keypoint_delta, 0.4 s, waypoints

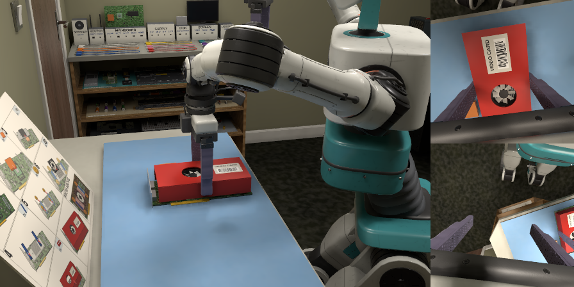R 124 267 1227, 0 100 0, -26 0 -97, 128. L -31 498 904, 0 100 0, 22 0 -98, 105. Base. Camera 1393, 0 41 91, 100 0 0

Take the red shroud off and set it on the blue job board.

R500500501 L500488500498500512502500488 B500500500
